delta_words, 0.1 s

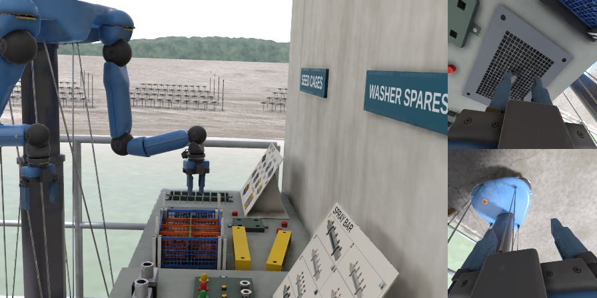R -589 464 1519, 0 100 0, -55 0 -83, 94. L -94 493 1836, 0 100 -1, -92 0 -40, 36. Base. Camera 1459, 1 17 99, 100 -4 0

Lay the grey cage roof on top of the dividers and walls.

R right 0 L left 4 down 12 away 33 tipaway 1 cw 9 B500500500
